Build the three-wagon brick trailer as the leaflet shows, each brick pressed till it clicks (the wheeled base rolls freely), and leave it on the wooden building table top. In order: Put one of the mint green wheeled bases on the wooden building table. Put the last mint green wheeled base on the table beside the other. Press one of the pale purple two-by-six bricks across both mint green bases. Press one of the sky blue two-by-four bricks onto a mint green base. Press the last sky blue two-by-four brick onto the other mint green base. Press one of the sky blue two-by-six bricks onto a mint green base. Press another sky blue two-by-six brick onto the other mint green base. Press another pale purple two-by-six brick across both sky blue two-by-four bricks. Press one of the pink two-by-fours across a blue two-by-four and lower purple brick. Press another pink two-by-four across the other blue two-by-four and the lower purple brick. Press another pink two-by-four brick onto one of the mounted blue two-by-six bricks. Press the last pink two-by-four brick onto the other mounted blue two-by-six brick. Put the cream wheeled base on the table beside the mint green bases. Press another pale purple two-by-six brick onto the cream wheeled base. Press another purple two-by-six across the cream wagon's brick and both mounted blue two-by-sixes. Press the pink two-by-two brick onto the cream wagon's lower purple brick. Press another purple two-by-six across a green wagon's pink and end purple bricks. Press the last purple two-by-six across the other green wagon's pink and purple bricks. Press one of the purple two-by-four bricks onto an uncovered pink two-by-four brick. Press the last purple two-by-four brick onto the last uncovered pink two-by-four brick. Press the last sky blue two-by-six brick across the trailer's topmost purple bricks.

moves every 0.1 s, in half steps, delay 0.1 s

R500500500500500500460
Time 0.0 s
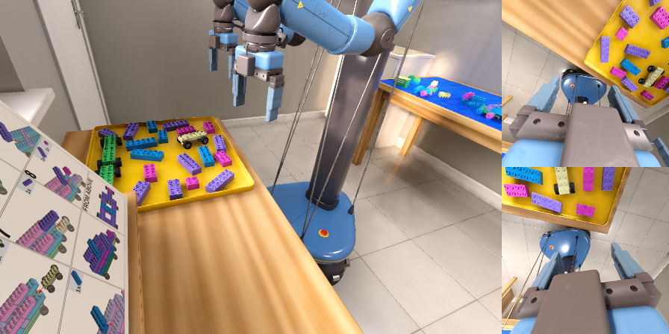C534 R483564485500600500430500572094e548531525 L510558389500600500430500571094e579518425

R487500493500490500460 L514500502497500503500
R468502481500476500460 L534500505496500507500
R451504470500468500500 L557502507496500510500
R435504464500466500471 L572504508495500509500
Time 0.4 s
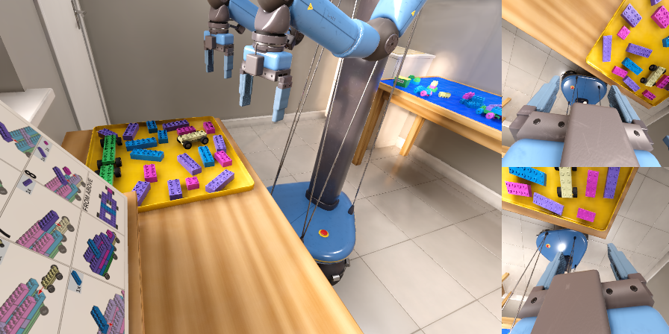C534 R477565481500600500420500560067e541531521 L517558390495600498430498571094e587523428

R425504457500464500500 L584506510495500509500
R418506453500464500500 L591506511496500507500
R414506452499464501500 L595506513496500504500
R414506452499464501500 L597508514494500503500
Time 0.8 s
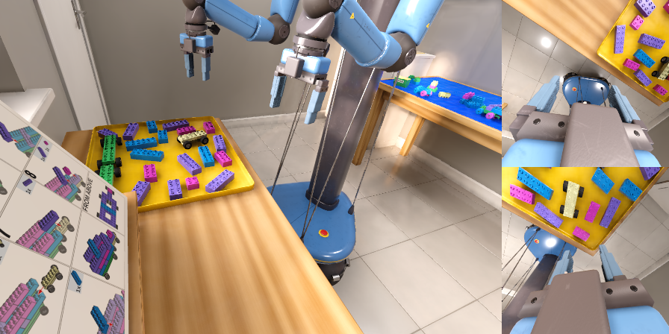C534 R456567470500600500405500532052e525528511 L540559393489599493430497572094e606529437

R414508452500462503500 L597508514
R414510452500462503500 L598508513499500499500
R415510453500464500500 L598508513498500496500
R417510454500464500500 L598510513500500494500
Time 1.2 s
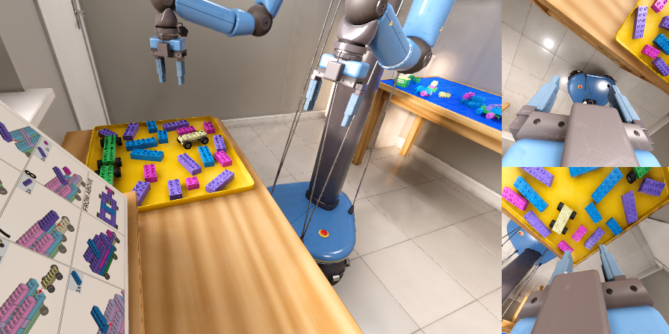C534 R437569459501600500400501503052e507519501 L562561396490599492430499572094e623531448

R424512458499464501500 L597510514501500493500
R435512464499464501500 L597512514503498491500
R450514472500466503500 L588512514505498491500
R464516480500466503500 L574512512505500491500
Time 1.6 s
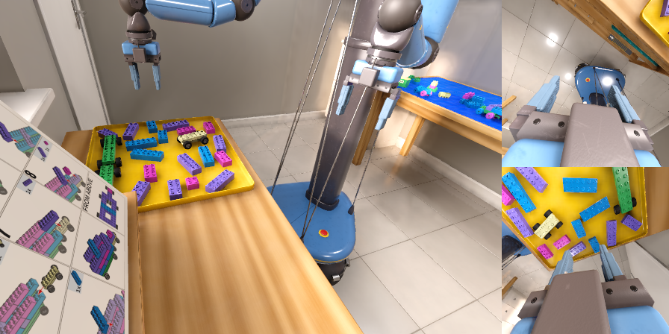C534 R425572452501600501402501479052e493508492 L580563399494600494430500571094e633529460

R478512488499476501500 L558514508508500491500
R490504496499490501500 L544516509508500491500
L527512506507500493500
L511506502
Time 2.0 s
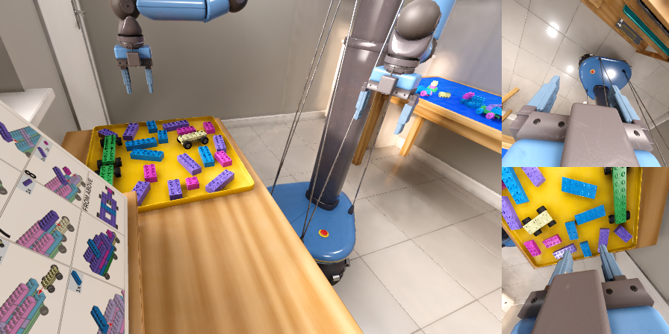C534 R422573451500600500405500468052e490504491 L590566401499600500430500571094e634528465

hold
hold
hold
B502501500
B506505500
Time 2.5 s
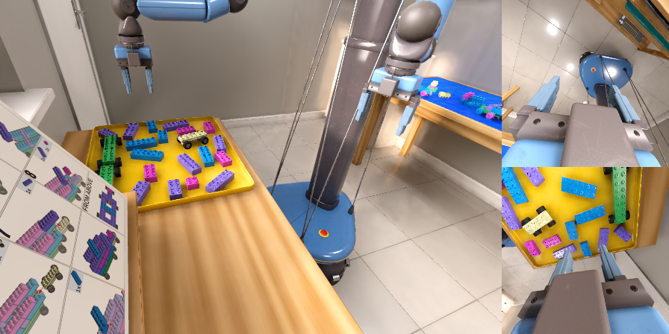C534 R422573450500600500405500468052e490505491 L590566400500600500430500571094e633528465

B511510501
B516515501
B521519501
B526523501
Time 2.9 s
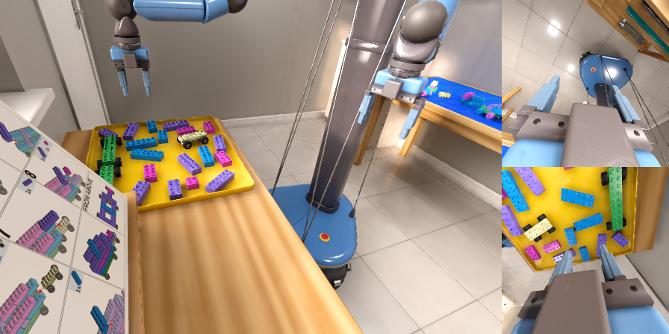C534 R421573441500600500405500468052e490505481 L590566392500600500430500571094e633528456

B530526502
B532528502
B534530502
B535531501
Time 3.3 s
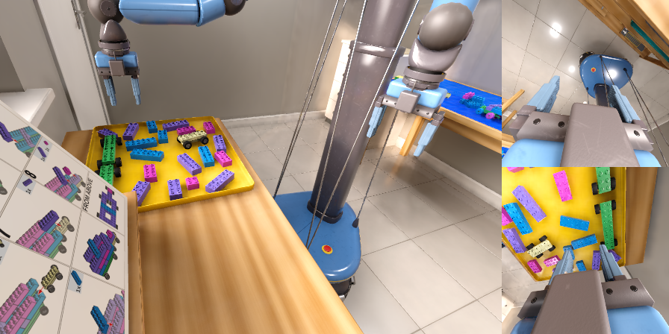C534 R420573421500600500405500468052e488505461 L589566372500600500429500571094e632528437

B535531501
B534531502
B532529502
B530527502
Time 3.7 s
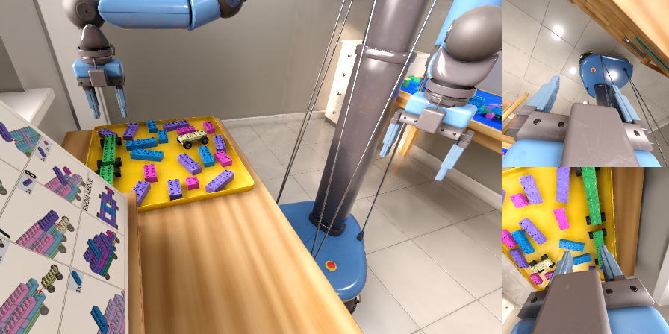C534 R420574399500600500406500467052e487505441 L589566351500600500429500570094e631528417

B527524502
B523520501
B518516500
B513512501
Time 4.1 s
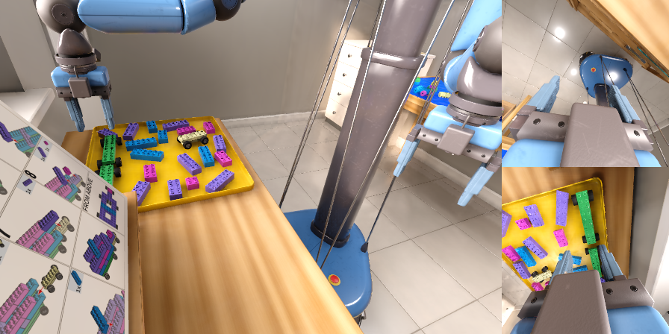C534 R419574384500600500406500467052e487505426 L588567337500600500429500570094e630528403

B508507501
hold
hold
hold
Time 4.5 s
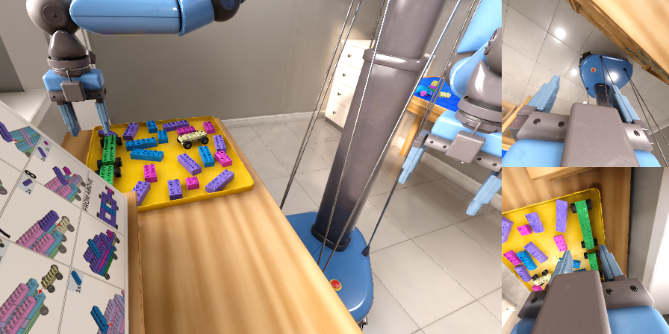C534 R419573382500600500406500467052e487505423 L588566335500600500429500570094e630528400

R500504503 L500504503
R501518499e500518500 L500518497e500518500
R500534497e500536500 L500534497e499536499
R500546497e499542499 L501546499e500544500
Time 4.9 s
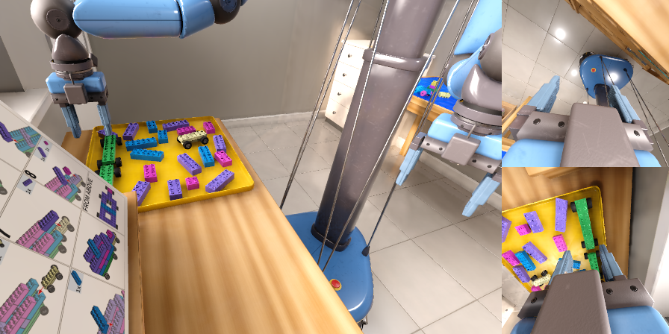C534 R419578382500600500406500467052e487509423 L588571335500600500429500570094e630532400

R499552499e499538499 L500552500e501540501
R500546500e499538499 L500546503e501540501
R500538503e500540500 L500540503e500540500
R501538501e501542501 L500538500e500540500
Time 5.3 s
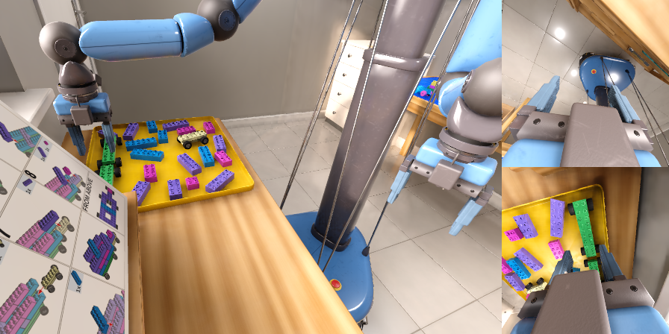C534 R419588382500600500406500467052e486517423 L588581335500600500429500570094e630541401

R500538500e501542501 L501536499e499540499
R500538500e500540500 L501538499e499542499
R500534500e500540500 L500534500e499540499
R500522500e501538501 L499522501e499538496
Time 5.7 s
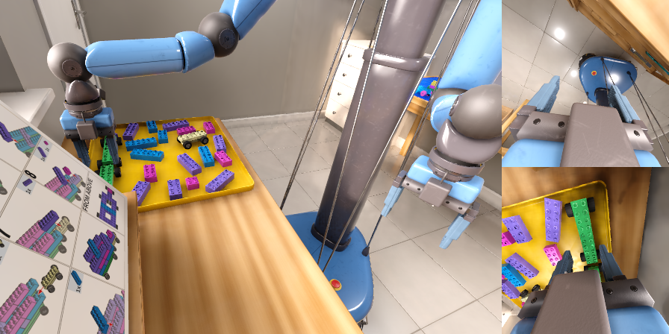C534 R419597382500600500406500467052e486527423 L588590335500600500429500570094e630550401

R500508500 L500508500
hold
hold
hold
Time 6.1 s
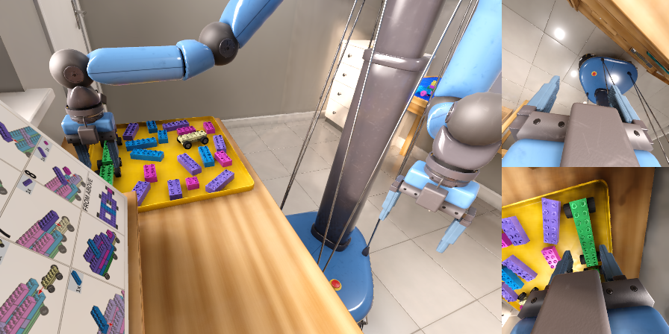C534 R419598382500600500406500467052e486529423 L588591335500600500429500570094e630553400

hold
R500502500 L500502500
R500512500e500514500 L500512500e500512500
R500526500e500528500 L500526500e500528500
R501530501e500534500 L500532500e500534500
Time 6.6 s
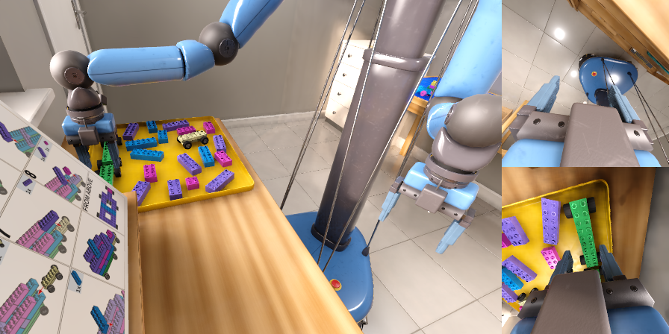C534 R419600382500600500406500467052e486532423 L588593335500600500429500570094e630556400

R500522500e500526500 L500522500e500524500
hold
hold
hold
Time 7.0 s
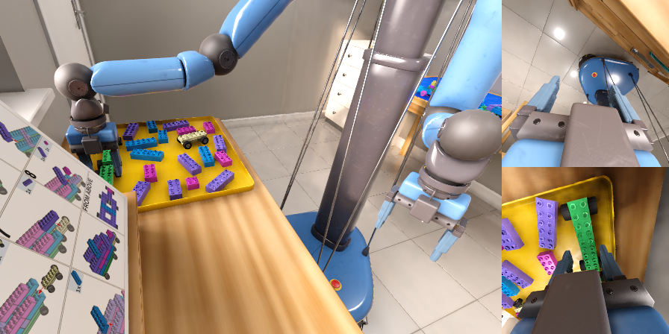C534 R419604382500600500406500467052e487535423 L588597335500600500429500570094e630559400

hold
hold
R498510490500496500500
R497516483500494500500
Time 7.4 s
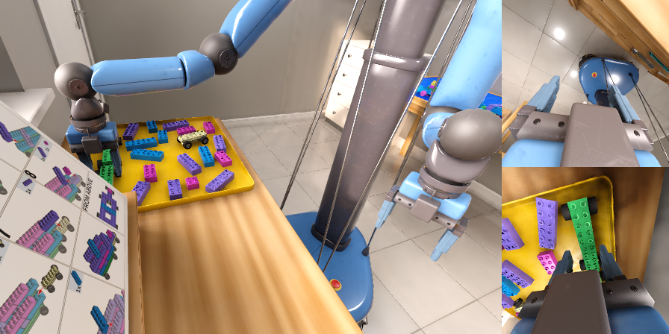C534 R419605381500600500406500465052e486534423 L588597335500600500429500570094e630559400

R498514487500496500500
R499510496
R500514500
R501520501
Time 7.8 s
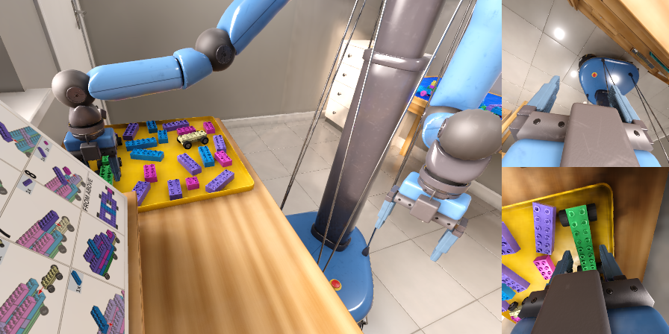C534 R418607379500600500407500464052e484532421 L588597335500600500429500570094e630559400

R501520501
R500516500
R500510500
hold
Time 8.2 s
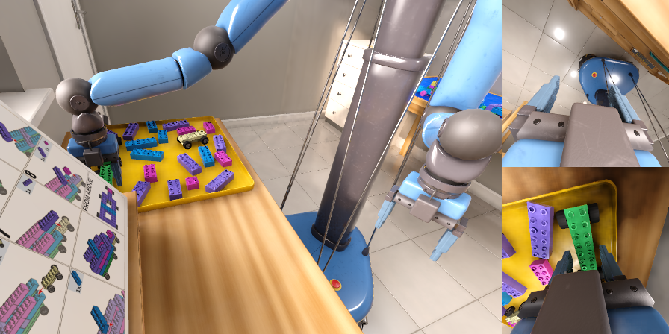C534 R418612380500600500407500464052e484531421 L588597335500600500429500570094e630559400

hold
R500498500500500500460
R500498500500500500460
R500500500500500500460
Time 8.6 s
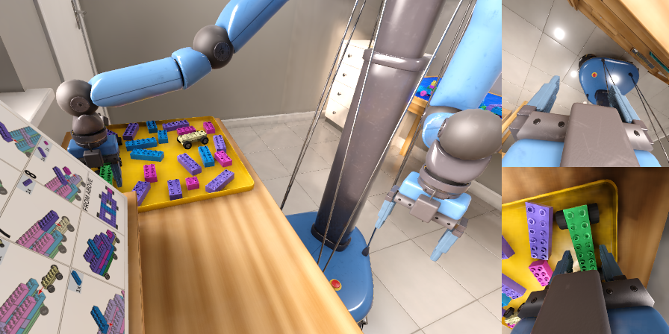C534 R418612380500600500407500464038e483531421 L588597335500600500429500570094e630559400

R500500500500500500460
R500500500500500500469
hold
hold
hold
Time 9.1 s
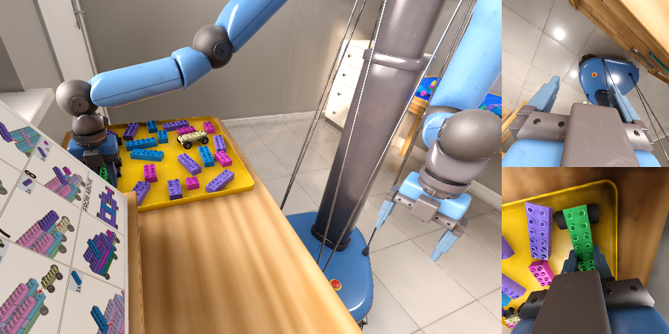C534 R418612380500600500407500464030e483531420 L588597335500600500429500570094e630559400

R500482500
R500466500
R500460500
R507462501
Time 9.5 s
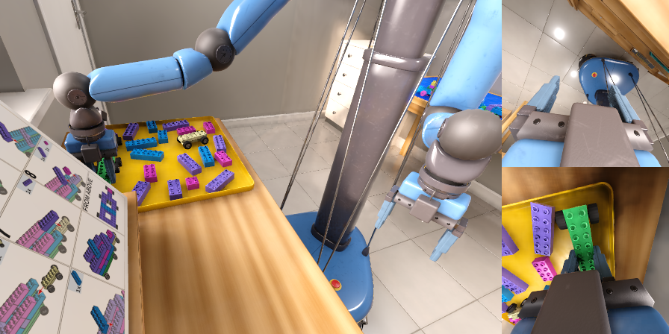C534 R418606380500600500407500464030e485533422 L588597335500600500429500570094e630559400

R531466502 L500500500
R562472505
R585482510
R595490512 L501500501
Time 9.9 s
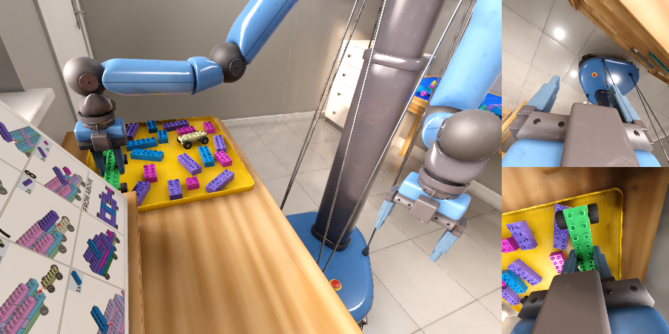C534 R433599381499600500407499464030e496544426 L588597335500600500429500570094e630559400

R601496509
R600500506
R600504500
R602506493
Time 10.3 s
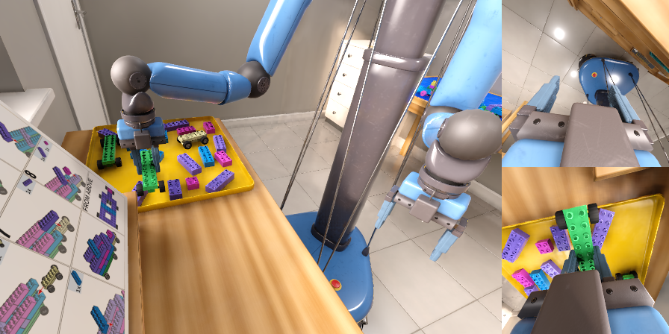C534 R452599382499600500407499464030e513554433 L588597335500600500429500570094e630559400

R600506483500498497500
R596506476
R593508465
R589510455
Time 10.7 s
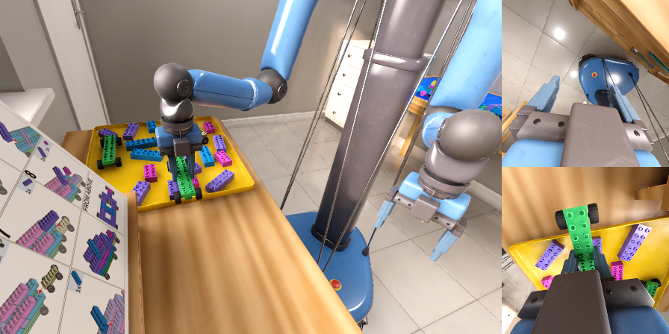C534 R474600377500600500407500463030e524558437 L588597335500600500429500570094e630559400

R581510445
R576510437
R570510428
R563512424
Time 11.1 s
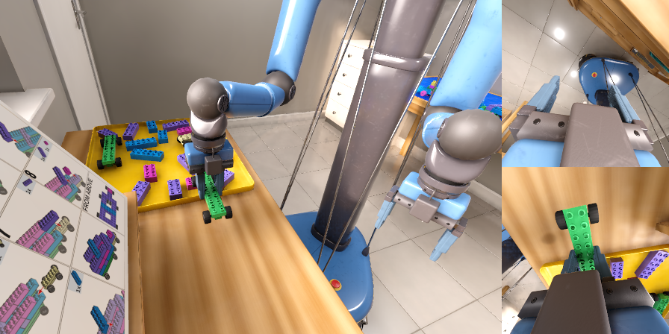C534 R491603363500600500407500463030e528557432 L588597335500600500429500570094e630559400

R556510417
R550510415
R543512413
R539514415
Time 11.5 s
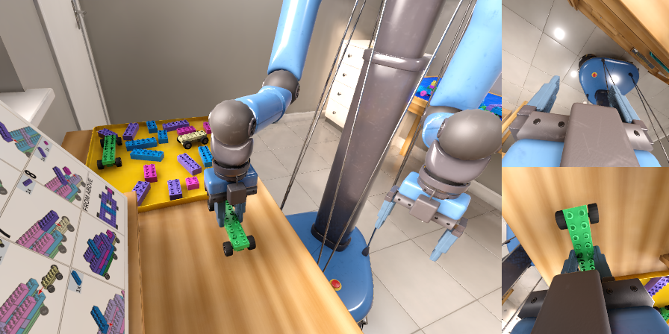C534 R502606344500600501407500463030e528552419 L588597335500600500429500570094e630559400

R533512426
R528510440
R521510453
R515512467
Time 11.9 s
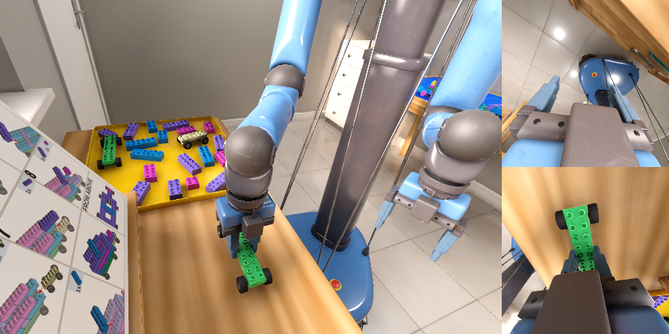C534 R509609329500600500407500463030e528546407 L588597335500600500429500570094e630559400

R508516483
R504518496500498500500
R500512500
R499508501
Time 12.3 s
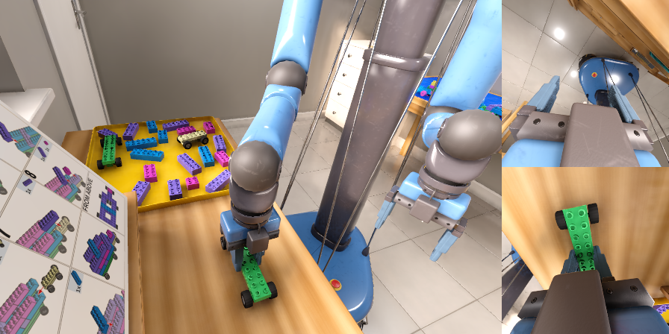C534 R510612328500600500407500462030e529544405 L588597335500600500429500570094e630559400

hold
hold
hold
hold
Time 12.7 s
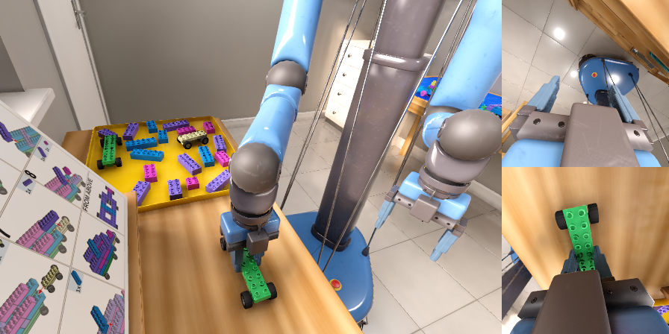C534 R510613328500600500407500462030e529544405 L588597335500600500429500570094e630559400

hold
hold
hold
hold
R500502500500500500510
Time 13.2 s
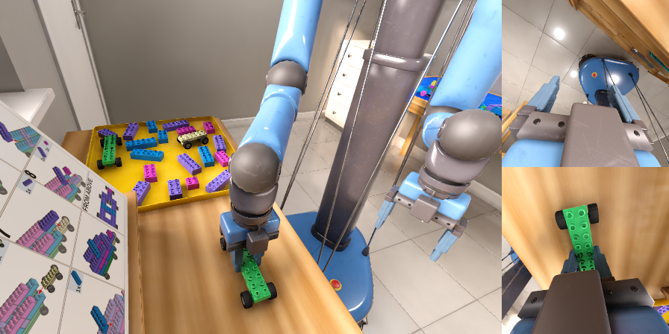C534 R510613328500600500407500462030e529544405 L588597335500600500429500570094e630559400

hold
hold
hold
R499490499
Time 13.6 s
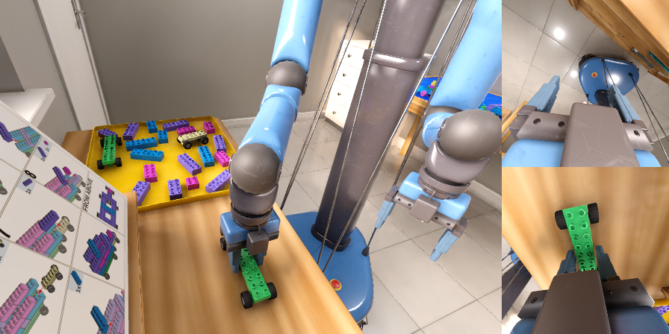C534 R510613328500600500407500462040e529544405 L588597335500600500429500570094e630559400

R500470500
R492458509500500500511
R471456527
R448460544
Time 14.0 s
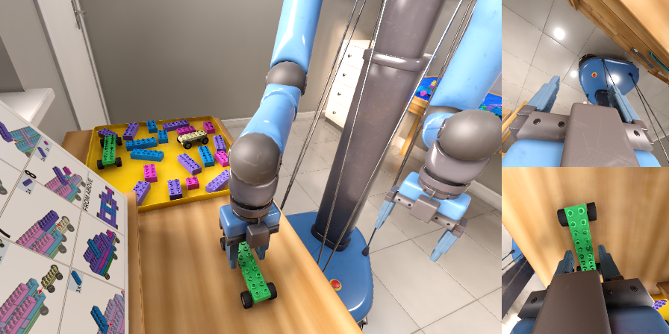C534 R508606330500600500407500462051e528546408 L588597335500600500429500570094e630559400

R431472559
R424480566
R423484567
R422488566
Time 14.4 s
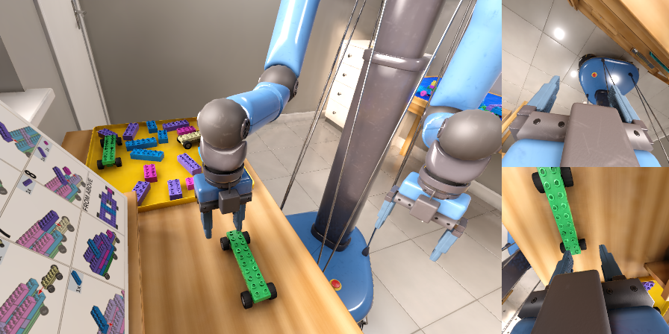C534 R491600345500600500407500462051e523550417 L588597335500600500429500570094e630559400

R422492566
R423492567
R423494567
R423496567
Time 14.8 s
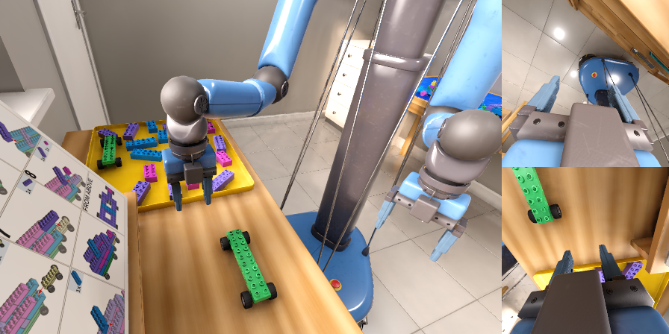C534 R476598358501600500407501462051e518552424 L588597335500600500429500570094e630559400

R423498567
R422498566
R422498566500498500500
R423498567
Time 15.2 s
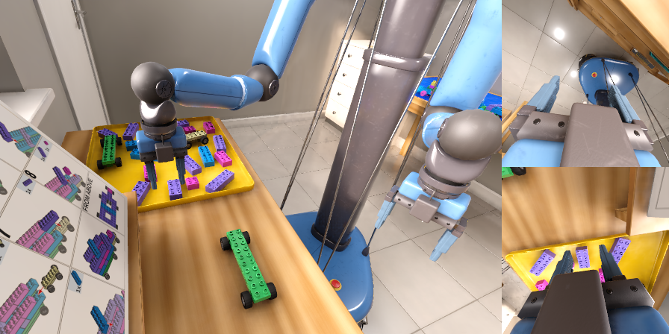C534 R458598373501600500407501462051e512552429 L588597335500600500429500570094e630559400

R423500567
R422500566
R422500566
R423502567
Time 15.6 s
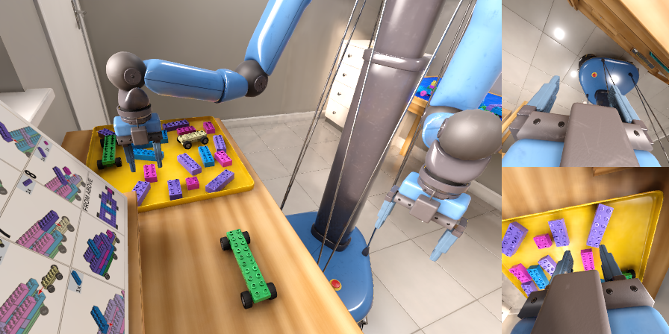C534 R441598388501600500408501461051e504550433 L588597335500600500429500570094e630559400

R423502567
R423504567500498503500
R423504567
R422504566501500501500
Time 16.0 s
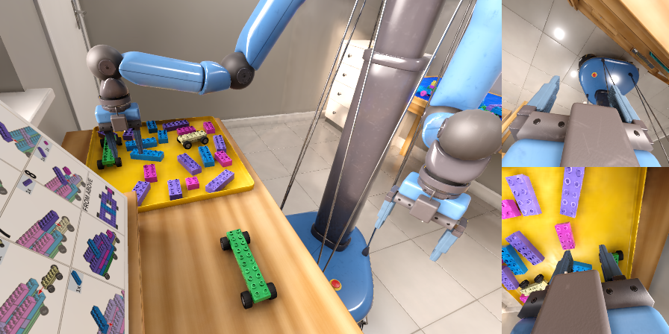C534 R423599403500600500408500461051e494546437 L588597335500600500429500570094e630559400

R424506563
R431508559
R441508552
R451506542
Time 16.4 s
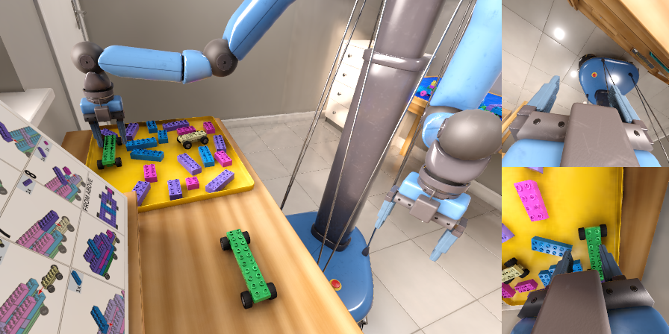C534 R406601418501600500408501461051e482538440 L588597335500600500429500570094e630559400

R464508532
R476506522
R489502509
hold
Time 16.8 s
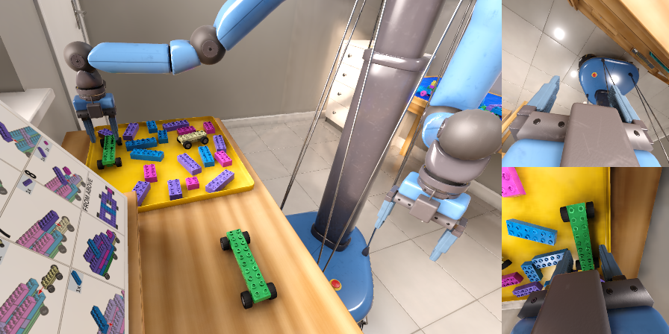C534 R400602423500600500408500461051e477533441 L588597335500600500429500570094e630559400

hold
R503500500
hold
hold
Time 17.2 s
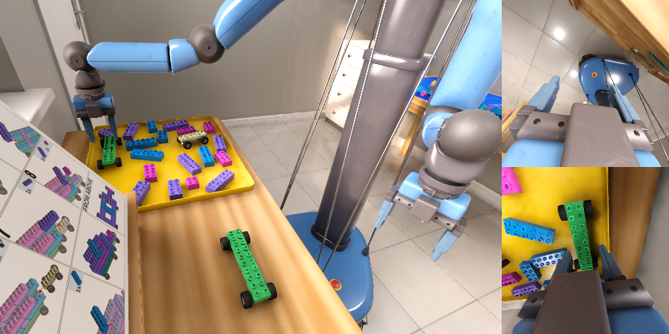C534 R400602423500600500408500461051e477533441 L588597335500600500429500570094e630559400

hold
hold
hold
R499498499
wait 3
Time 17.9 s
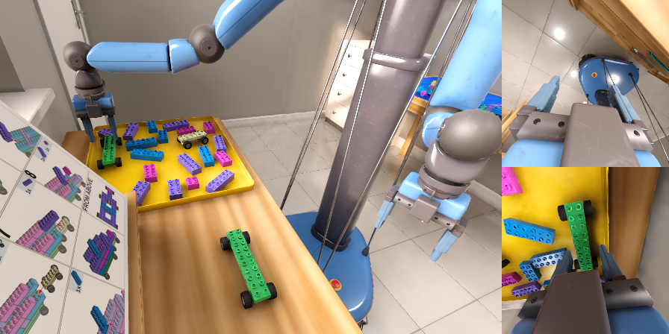C534 R400602423500600500408500461051e477533441 L588597335500600500429500570094e630559400

R508516497500504500500
R514528494500506500500
R511524494
R504512499
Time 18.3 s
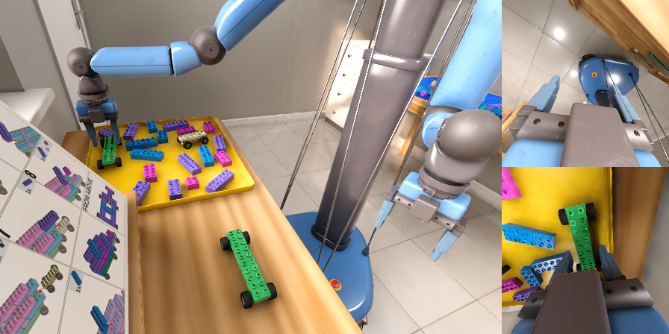C534 R402606422500600500407500463051e478534441 L588597335500600500429500570094e630559400

R500514500
R500520500
R500520500
R500516500
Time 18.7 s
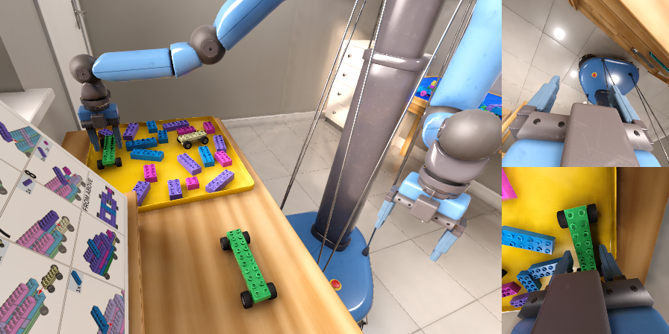C534 R402611422500600500407500463051e477533441 L588597335500600500429500570094e630559400

R500508500
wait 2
R501500501500500500460
R500500500500500500460
R500500500500500500460
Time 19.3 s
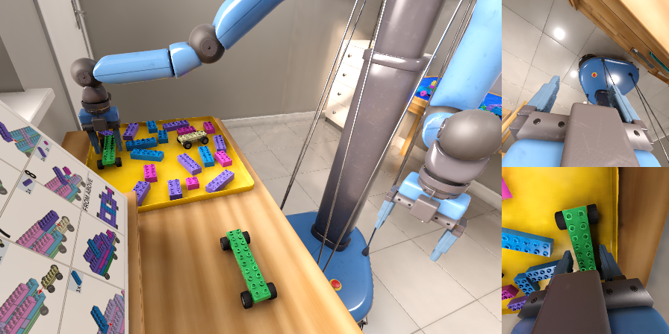C534 R402612422500600500407500463051e477533441 L588597335500600500429500570094e630559400

hold
R501500501500500500460
R500498500500500500467
hold
